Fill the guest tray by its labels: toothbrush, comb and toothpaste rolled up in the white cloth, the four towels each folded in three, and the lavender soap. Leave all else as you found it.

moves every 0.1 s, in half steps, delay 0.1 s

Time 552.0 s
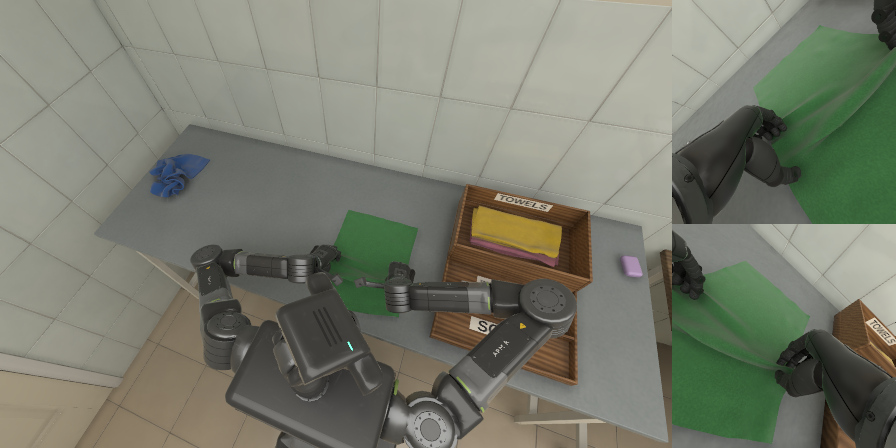C558 R526736347497600502528499596003t516541622i521560625m504559624r488555622l472557609e594663302 L477743366504600500456502410063t515492624i521413625m504415625r487416621l472413609e388712358

Lt500492500i500504500m500501500r500505500l500505500
Lt500486499i500507500m500503500
Lt501480498i500509500m500504500
Lt501482498i500509500m500506500r500502500l500502500
Lt501487499i500508500m500506500r500504500l500504500
Lt500496500m500506500r500506500l500507500
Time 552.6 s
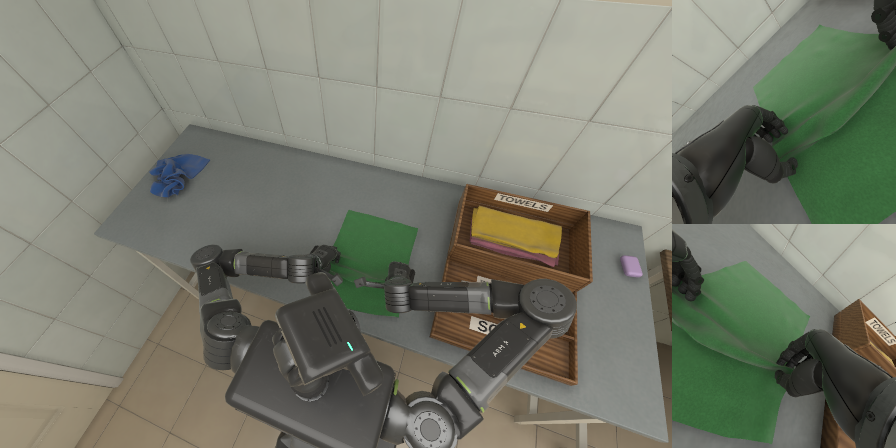C558 R526736347497600502528499596003t516541622i521560625m504559624r488555622l472557609e594663302 L477744366504600500456502410040t516475623i521422625m504419625r487420621l472418609e388712358

Lt500501501m500505500r500507500l500507500
Li500502500l500505500
Lt499506501i500499500m500501500r500501500l500501500
Lt499511501i500497500m500498501r500496500l500495500
Lt499513501i500495500m500496501r500493500l500493500
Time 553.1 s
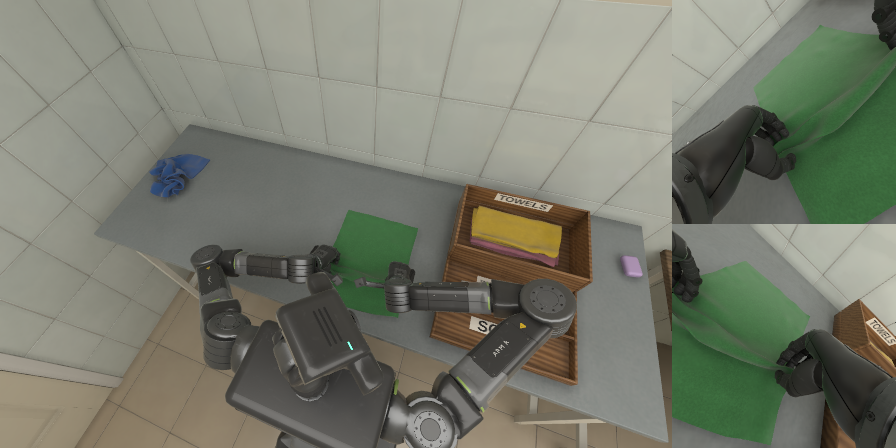C558 R526736347497600502528499596003t516541622i521560625m504559624r488555622l472557609e594663302 L477744366504600500456502410031t516472623i521426625m504425624r487428621l472426609e388712358

Lt500512501
Lt500510501i500496501m500496501
Lt500508501
Lm500497500
Lt501500500i500500499m500499500r500503500l500503500
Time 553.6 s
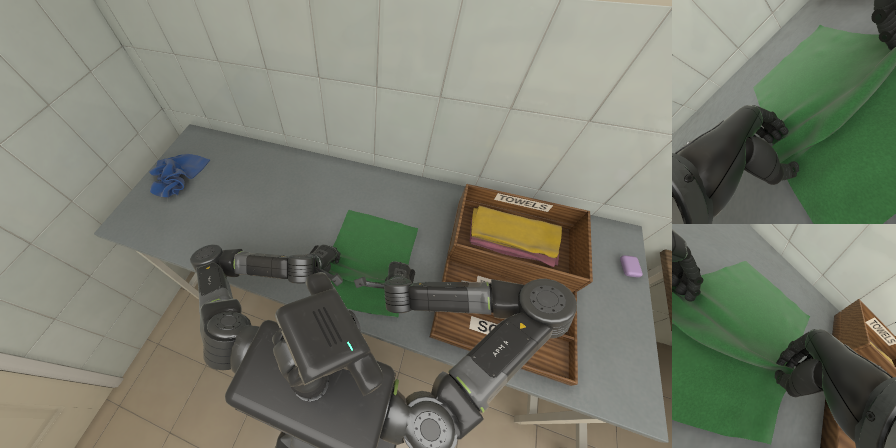C558 R526736347497600502528499596003t516541622i521560625m504559624r488555622l472557609e594663302 L477743366504600500456502410050t515486625i521421626m504422625r487421621l472419609e388712358

Lt501492499i500504499m500502500r500506500l500506500
Lt501485498i500507499m500504500
Lt501480497i500509499m500505499
R500498500 Lt501484497i500508499m500505499r500502500l500502500
Li500506499m500505499r500504500l500503500
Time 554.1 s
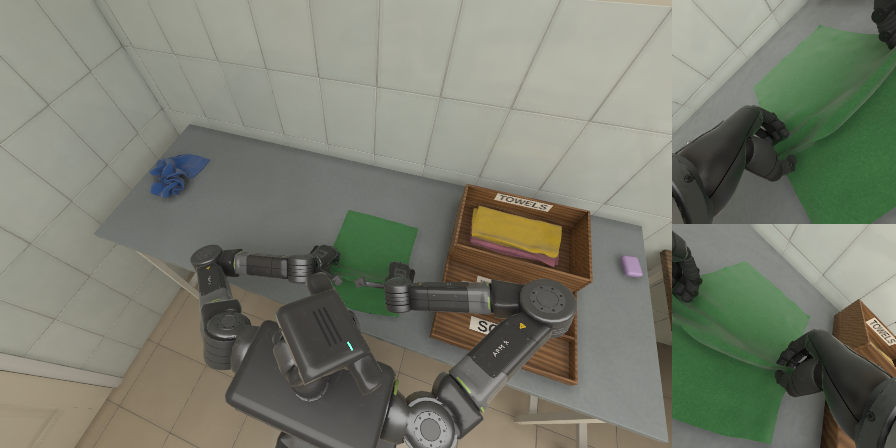C558 R526736347497600502528499596003t516541622i521560625m504559624r488555622l472557609e594663302 L477744366504600500456502410029t516471623i521428625m504426624r487427621l472425609e388712358

Lt500499500i500503500m500504500r500505500l500505500
Lt499504502i500501501m500502501
Lt499506502i500499501r500503500l500503500
Lm500501501r500503500l500503500
Lr500503500l500503500
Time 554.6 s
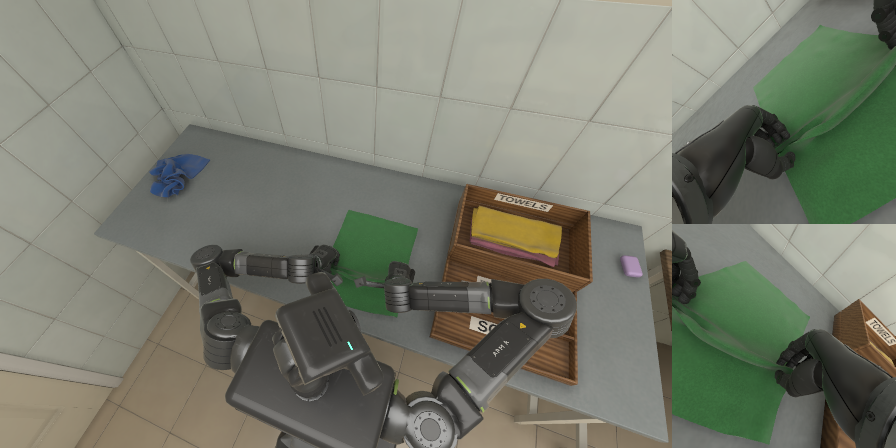C558 R526736348497600502528499596003t516541622i521560625m504559624r488555622l472557609e593663302 L477744366504600500456502410024t516469623i521431625m504429624r487432621l472430609e388712358

Lt500503501
L499500498t500503501l500501500
L500494500t500505501r500498500l500498500
L500490500t500509501i500495501m500496501r500492500l500492500
L502492499t500509501i500494501m500495501r500490500l500490500
Li500495500m500495500l500492500
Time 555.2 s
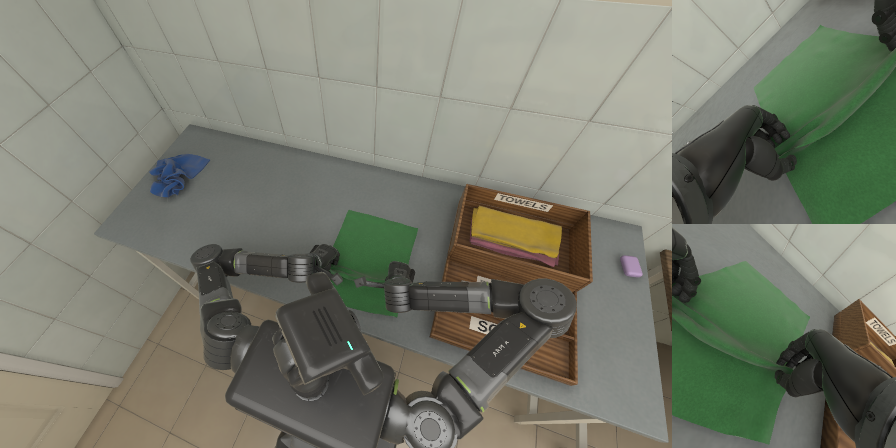C558 R526736348497600502528499596003t516541622i521560625m504559624r488555622l472557609e593663302 L477743366504600500456502410034t515477624i521428626m504428625r487430621l472428609e388711358

hold
Lt500502500
hold
Lt500504500i500497500m500497500r500496500l500496500
Li500496500
Li500497500m500497500
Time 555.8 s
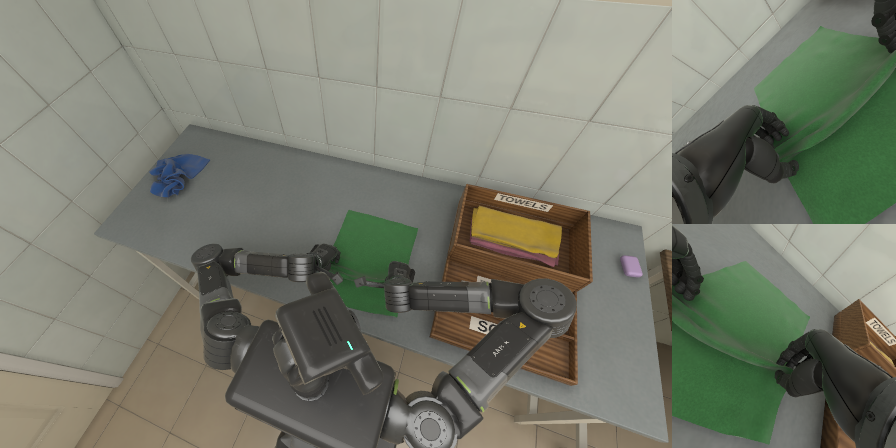C558 R526736348497600502528499596003t516541622i521560625m504559624r488555622l472557609e593663302 L477742366504600500456502410043t515482625i521424625m504424625r487424621l472422609e388711358

hold
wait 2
L499500498
L499506498
L499510498t500497500i500501500r500504500l500504500
Lt500492499i500503500m500501500r500506500l500506500
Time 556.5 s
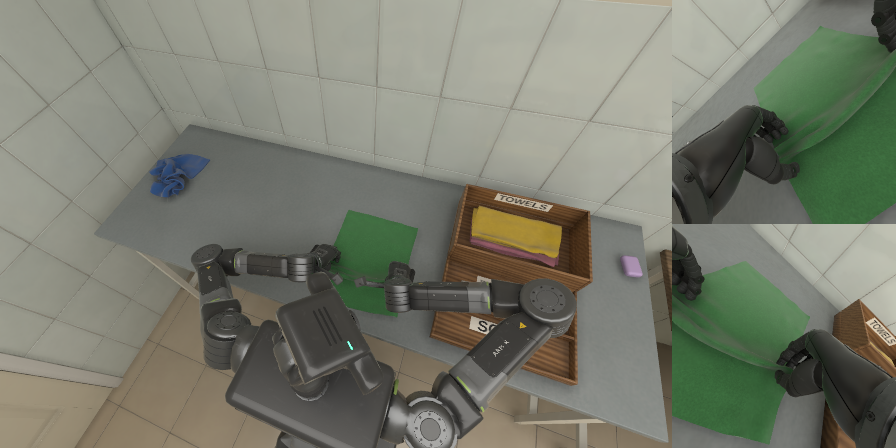C558 R526736348497600502528499596003t516541622i521560625m504559624r488555622l472557609e593663302 L477743366504600500456502410049t515485625i521421625m504421625r487421621l472419609e388711358

Lt500488499i500505500m500503500
L500504500t501487498i500506500
Lt501485497i500508499m500505499r500502500l500502500
Lt501491498m500505500r500504500l500504500
Lt500496499r500504500l500504500
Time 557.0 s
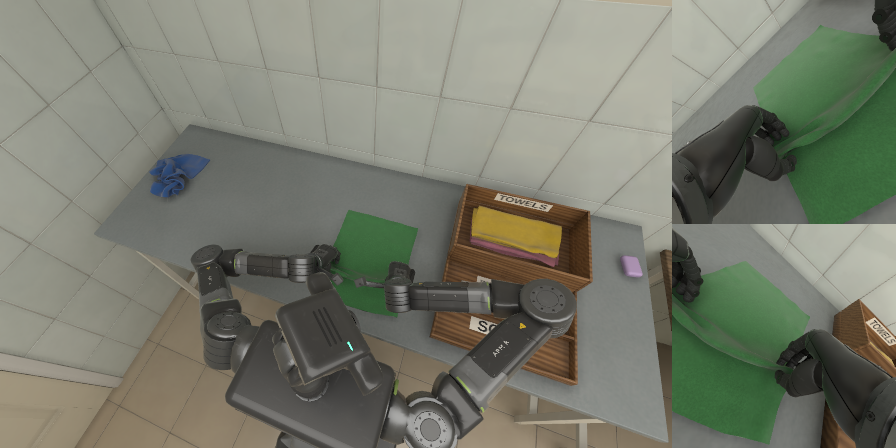C558 R526736347497600502528499596003t516541622i521560625m504559624r488555622l472557609e593663302 L478743366504600500456502410031t516471623i521427625m504424625r487427621l472425609e388712358

Lt500502501m500503501r500504500l500504500
Lr500503500l500503500
Lr500503500l500503500
Lt500500501i500502500m500502500
Lt500494499i500505500m500503500r500502500
Lt500491497i500506499m500504499l500501500
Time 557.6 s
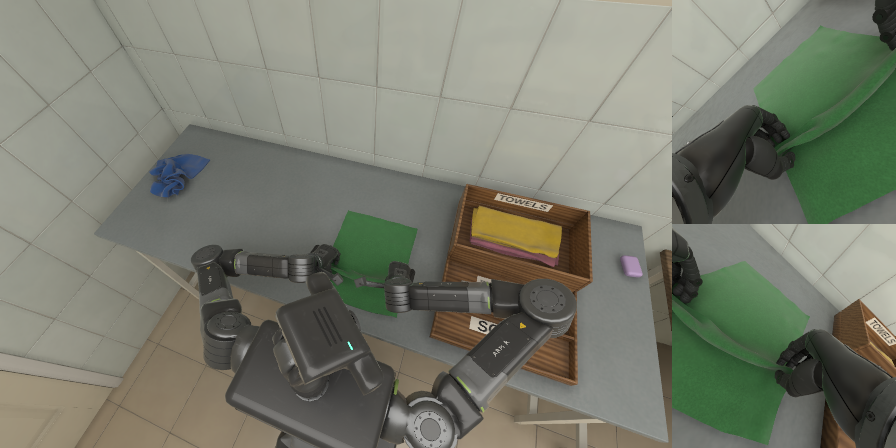C558 R526736348497600502528499596003t516541622i521560625m504559624r488555622l472557609e593663302 L478743367504600500456502410023t516468623i521432624m504430625r487433621l472431609e388712358

Lt501489497i500507499m500505499r500502500l500502500
Li500506499r500502500l500503500
Lm500503500r500502500
Lt500495499i499505499m500503500r500502500l500503500
Lt500494499i499505499m500504500r500502500
Lt500494498i500506499r500502500
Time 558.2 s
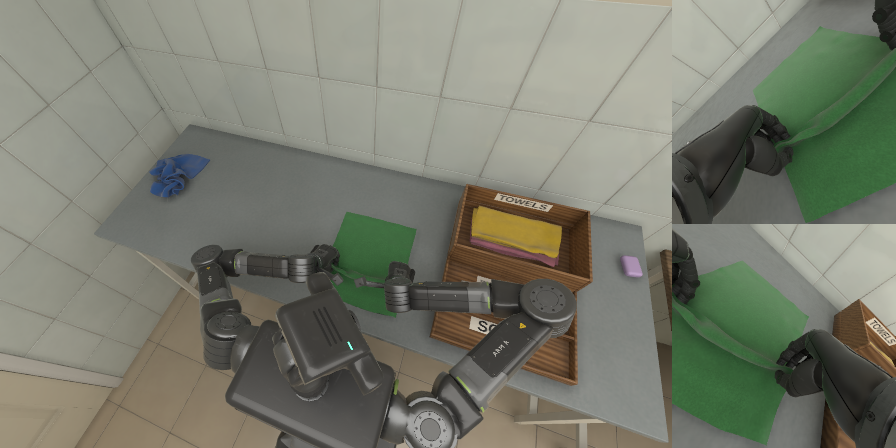C558 R526736348497600502528499596003t516541622i521560625m504559624r488555622l472557609e593663302 L478744366504600500456502410009t516460622i521437624m504435624r488438621l472436609e388712358

Lt500493498r500502500l501502500
Li500507498m500504499r500502500
Lt500492497r500502500l500502500
Lm500504499
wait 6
L499496498
L499490498
R500496500502500499500 L499484498
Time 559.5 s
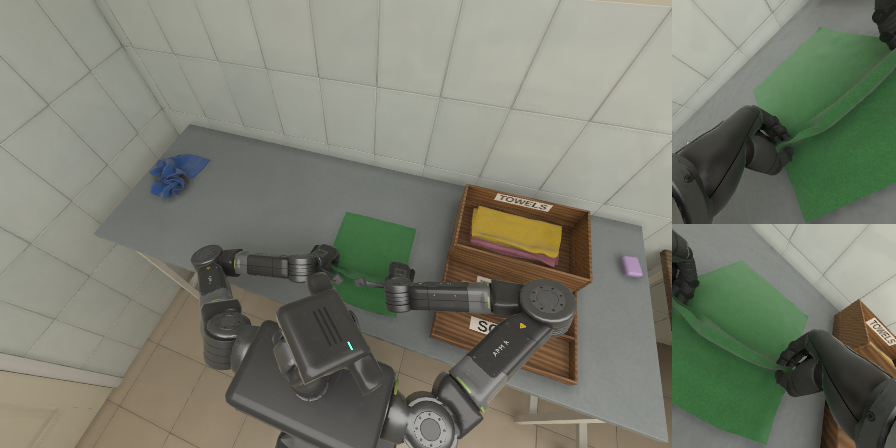C558 R526736348497600502528499596003t516541622i521560625m504559624r488555622l472557609e593663302 L477743366504600500456502410008t516460622i521438624m504436624r488440621l472438609e388712358

L500482500502500499500
R499496498 L500480500
R499492498 L502480499
R501480504502500499500 L503472503502500499500l500501500
R505468509 L504464507
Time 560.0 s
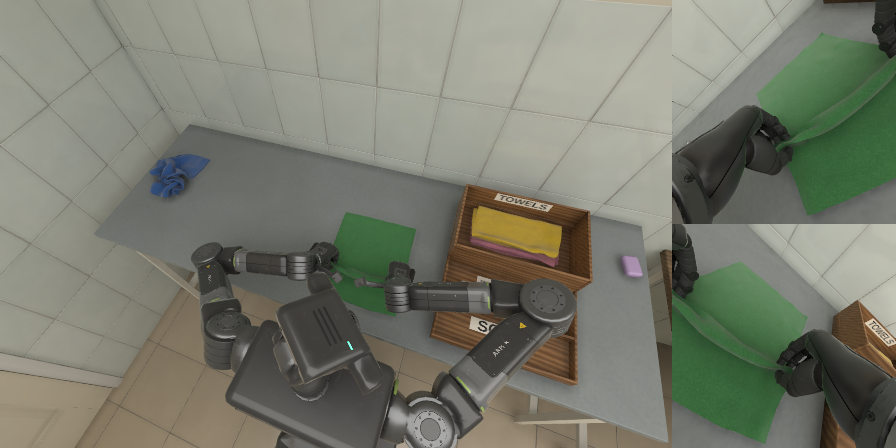C558 R526735348497600503528498596003t516541622i521560625m504559624r488555622l472557609e593663302 L478739367504600501456502410008t516460622i521438624m504436624r488440621l472438609e389710359

R506460513501500497500 L505460511502500499500
R506460513502500499500 L505460511502500499500
R505460511504500499500e502470487 L504458511
R505460511e498472488 L504458511504500499500e509478516
R504458511 L505458511
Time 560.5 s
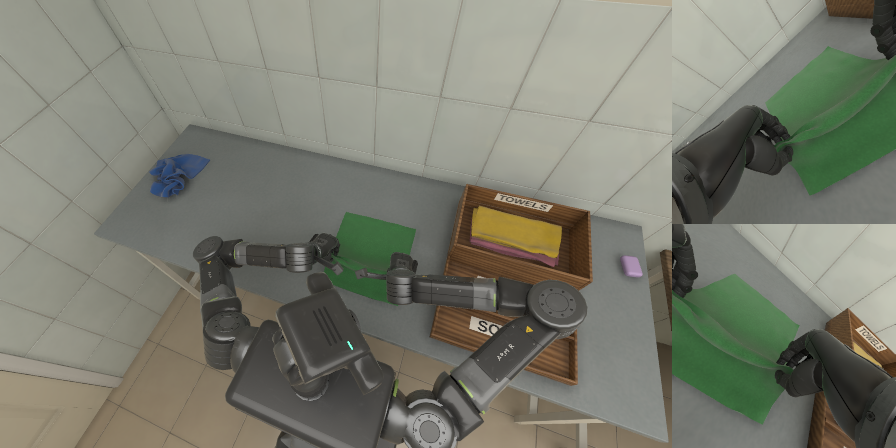C558 R527725351498600505528495596003t516541622i521560625m504559625r488555622l472557609e594656299 L479728370505600502456504410008t516460622i521438624m504436624r488440621l472439609e392705364

R504458513504500499500 L505458511
R508456519 L508458519503500497500
R512454526506500498500 L510454526505500496500
R513452529506500498500 L511452530506500498500
R511450530506500498500 L511450530506500498500r500501500
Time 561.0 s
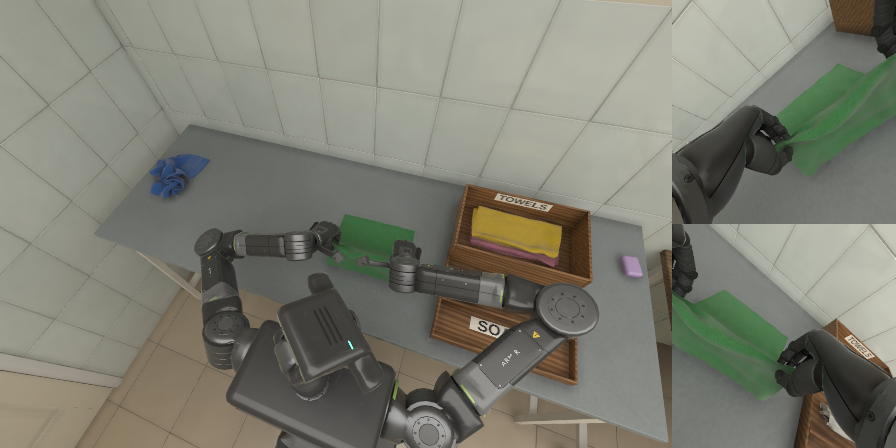C558 R530713357499600508528492596003t516541622i521560625m504559624r488555622l472557609e594651296 L481717376507600506456508410008t516460621i521438624m504436624r488440621l472439609e396700367

R511450530506500498500e495476491 L511450530506500498500
R511450530508500498500 L513452529508500498500
R513450529507500496500 L513452529508500498500
R513452529505500496500 L511452530506500498500
R513454529506500498500 L513454529506500498500
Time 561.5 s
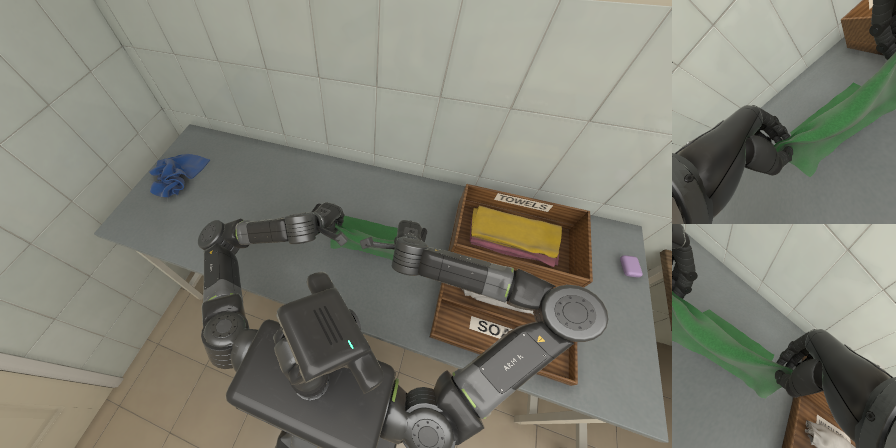C558 R533702365501599513527487595003t516541622i521560625m504559625r488555622l472557609e593647294 L484706384508599511456513411008t516460621i521438625m504436625r488441621l472439609e399695369

R515458529 L515458529505500496500
R517460528504500499500 L517458526505500496500
R517460528504500499500 L517458526t500493498
R515458527506500498500e494486495 L517458528504500499500e519472509
R517458526e491484499 L515460529506500498500
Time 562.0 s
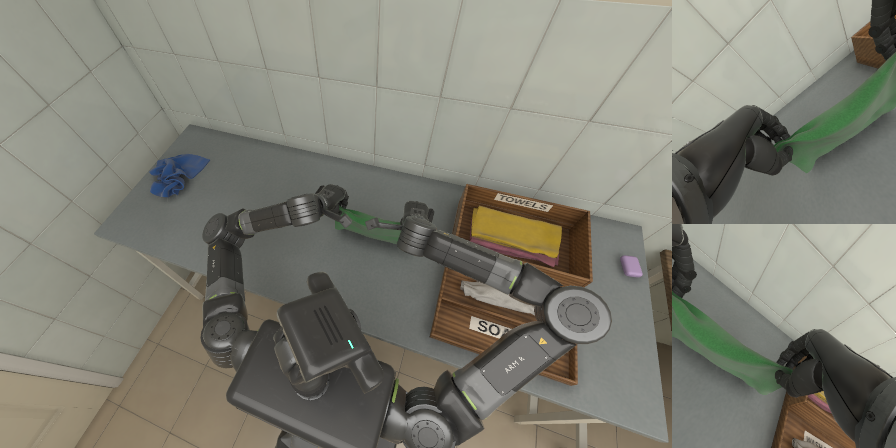C558 R537690375502599517527483595003t516541622i521560625m504559625r488555622l472557609e592643293 L489694393510598515457517412008t516459621i521438625m504436625r488441621l472439609e405688372

R517458526504500499500 L515460527i500507498m500504499
R515458529506500498500 L515458527504500499500t500492497
R515458529 L517458528506500498500
R517460528504500499500 L517460528i499508498
R517460528506500498500 L515460529503500497500
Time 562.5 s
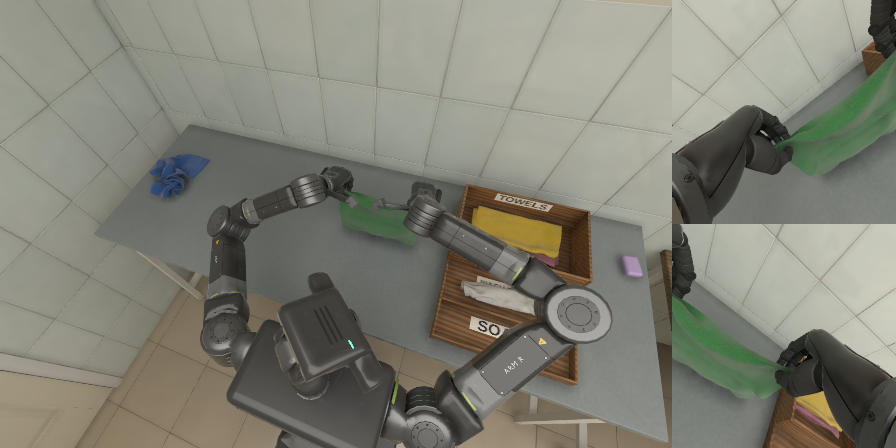C558 R542679383504598520527479594003t516541622i521560625m504559625r488555622l472557609e590641294 L493683401511598518457521412007t517459621i521437625m503437625r488441621l472439609e411682374

R517460526 L517460526505500496500
R524458524504500499500 L524458524m501504499r500501500l500501500
R532458522504500499500e497490497 L532458522504500499500
R536460520504500499500 L536458520
R536460520 L536460520504498499500m500504498
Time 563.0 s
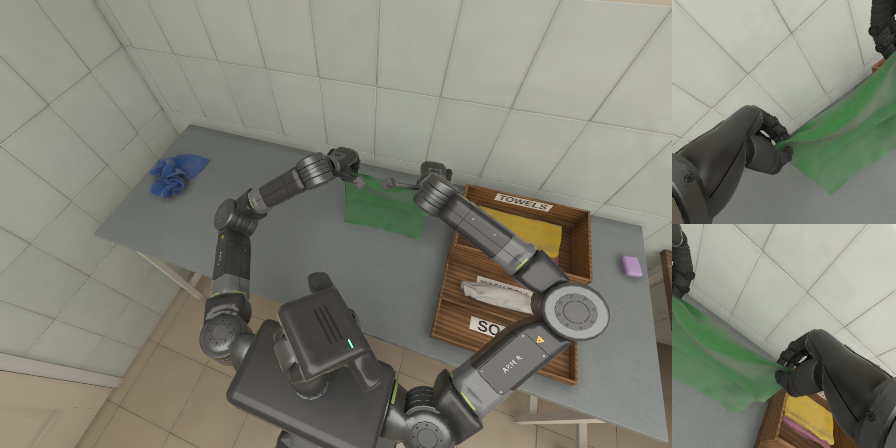C558 R547670390505597523527476593003t516541622i521560625m504559625r488555622l472557609e589640294 L499674408512597521457524413007t516459622i521438625m504437625r488442621l472440609e417677375

R536458520503500497500 L536460520
R536458520 L534458521504500499500
R534458521504500499500 L534458521
R534458521 L534458521504500499500
R534460521504500499500 L536458520504500499500
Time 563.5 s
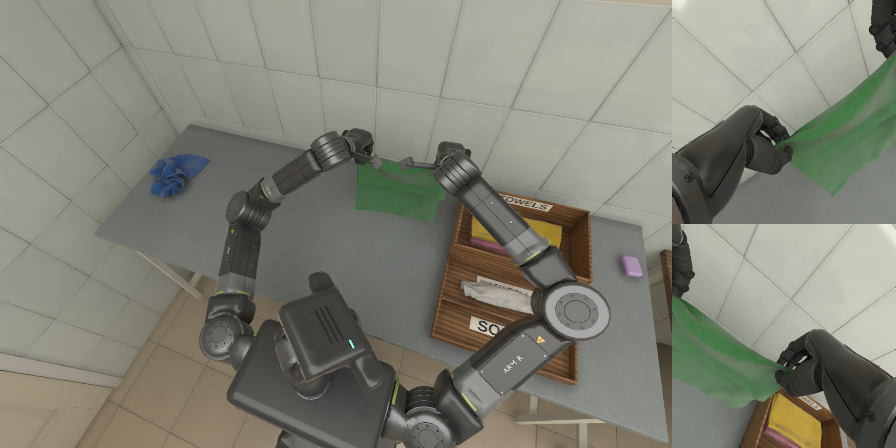C558 R558658397506597525526474593003t516541622i521560625m504559625r488555622l472557609e588638295 L510662415513597523457526413007t516459621i521438625m504437625r488442621l472440609e431667375

R536460520 L536458520503500497500
R534460521 L534460521503500497500
R531460520504500499500 L531462520
R518474511 L518474511
R505490503
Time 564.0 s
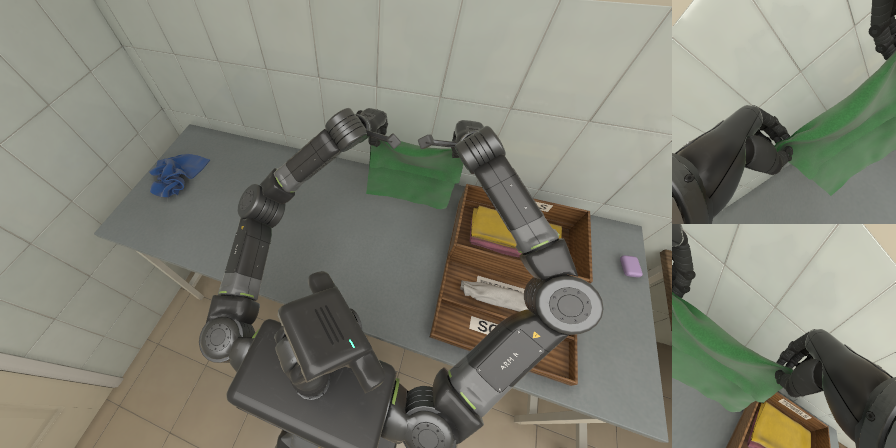C558 R567649402506596527526472592003t516541622i521560625m504559625r488555622l472557609e586638297 L518653421514596524458528414007t516459621i521437625m504437625r488442621l472440609e440661373

Li500509497
L495498497502500499500
hold
hold
hold
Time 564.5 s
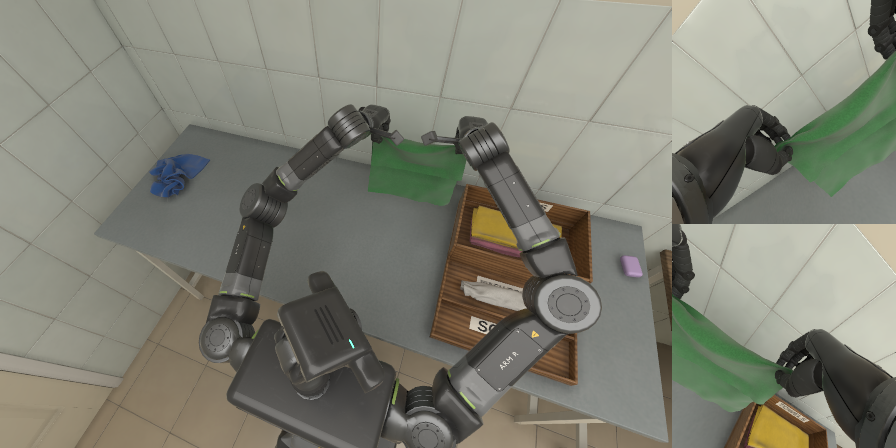C558 R568648403506596528526471592003t516541622i521560625m504559625r488555622l472557609e586638297 L519652421514596525458529414007t516459621i521438625m504437625r488442621l472440609e440660372

L497498499
R497496497 L496498499
hold
hold
hold
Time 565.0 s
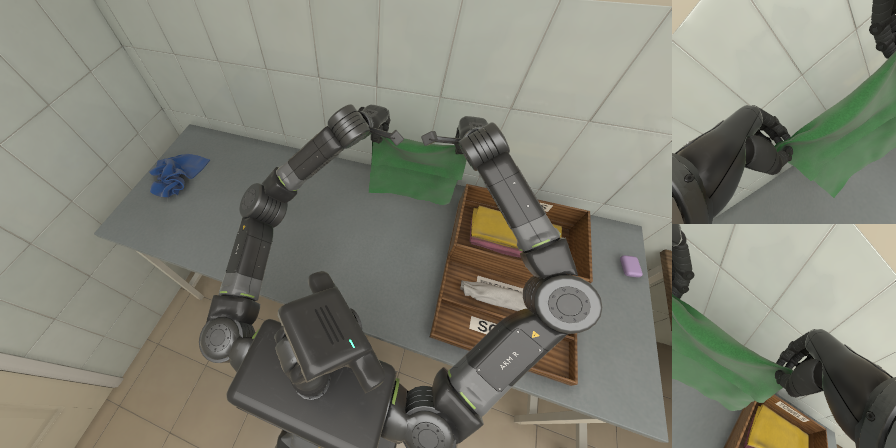C558 R568648403506596528526471592003t516541622i521560625m504559625r488555622l472557609e586637297 L519652421514596525458529414007t516459621i521438625m504437625r488442621l472440609e440660372

hold
hold
hold
hold
hold
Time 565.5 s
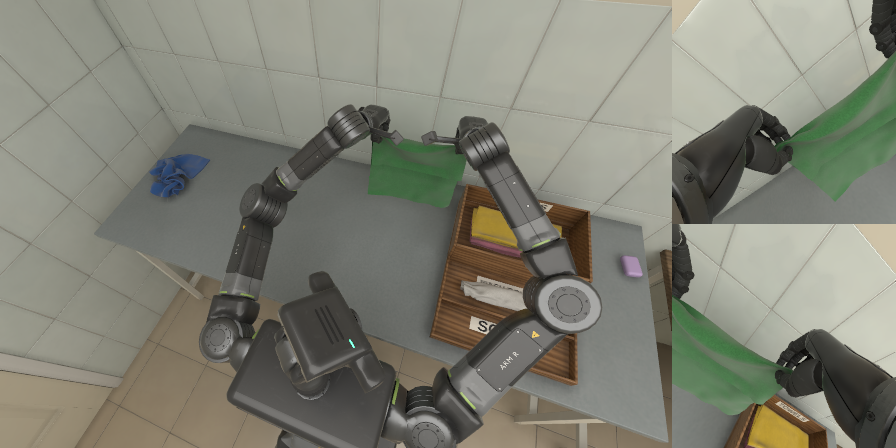C558 R568648403506596528526471592003t516541622i521560625m504559625r488555622l472557609e586637297 L519652421514596525458529414007t516459621i521438625m504437625r488442621l472440609e440660372

hold
hold
hold
hold
hold
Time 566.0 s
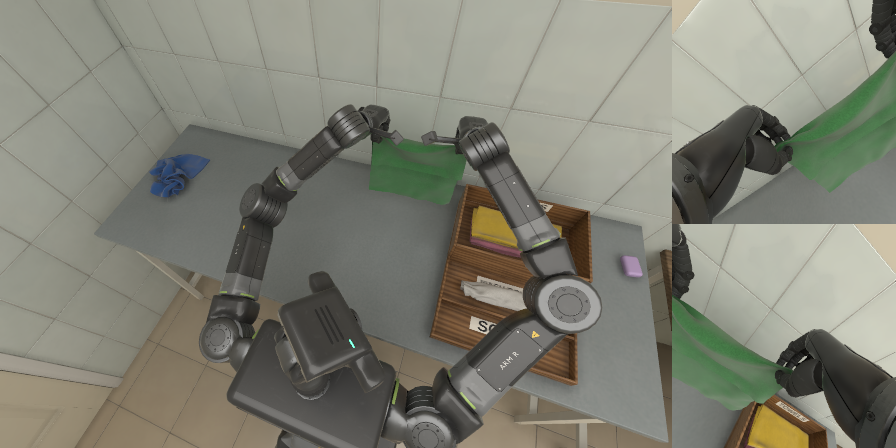C558 R568648403506596528526471592003t516541622i521560625m504559625r488555622l472557609e586637297 L519652421514596525458529414007t516459621i521438625m504437625r488442621l472440609e440660372

hold
hold
hold
hold
hold
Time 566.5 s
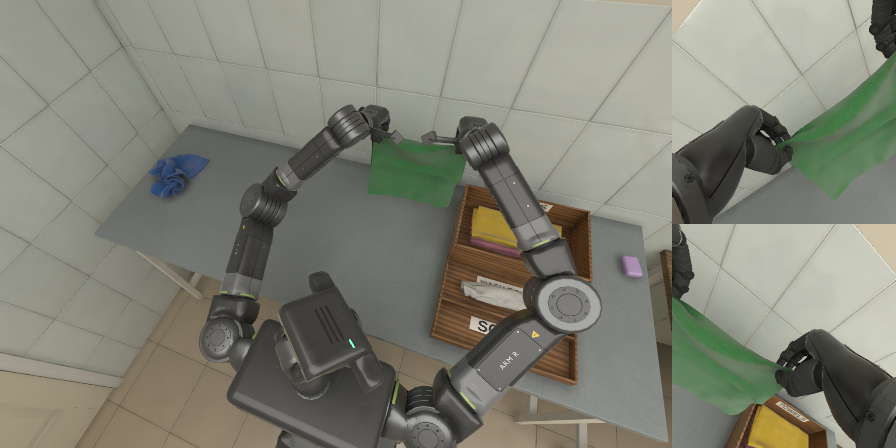C558 R568648403506596528526471592003t516541622i521560625m504559625r488555622l472557609e586637297 L519652421514596525458529414007t516459621i521438625m504437625r488442621l472440609e440660372

hold
hold
hold
hold
hold
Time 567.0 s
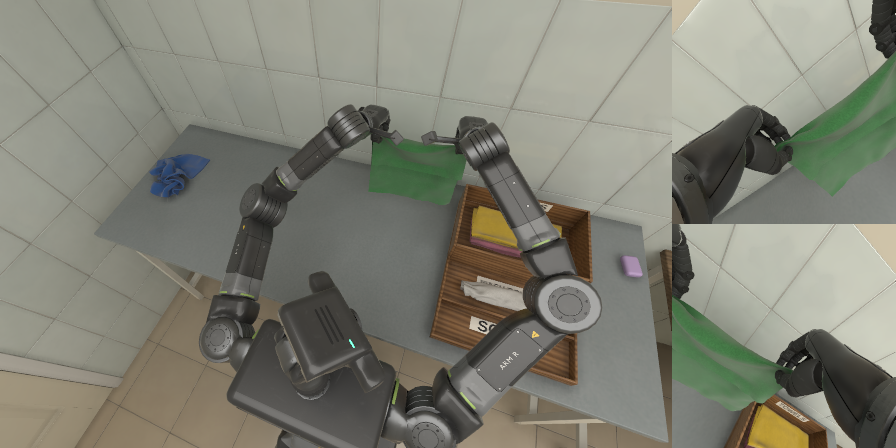C558 R568648403506596528526471592003t516541622i521560625m504559625r488555622l472557609e586637297 L519652421514596525458529414007t516459621i521438625m504437625r488442621l472440609e440660372

hold
hold
hold
hold
hold
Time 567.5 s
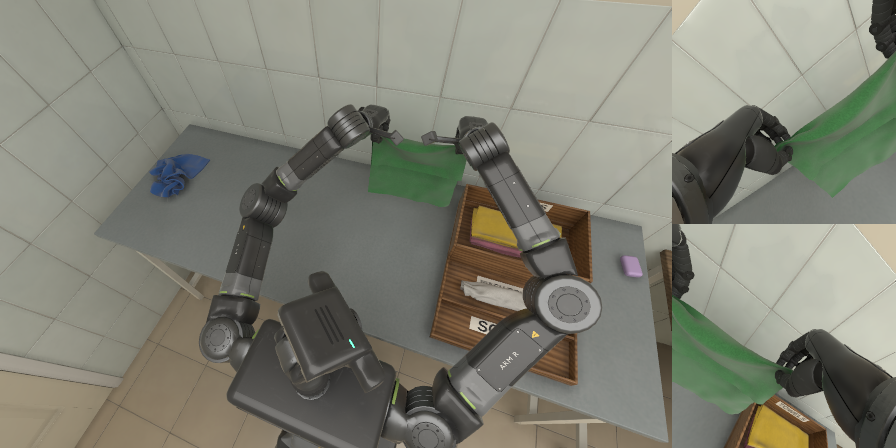C558 R568648403506596528526471592003t516541622i521560625m504559625r488555622l472557609e586637297 L519652421514596525458529414007t516459621i521438625m504437625r488442621l472440609e440660372

B500497500
B499490500
B499481500
B498472500
B497463500
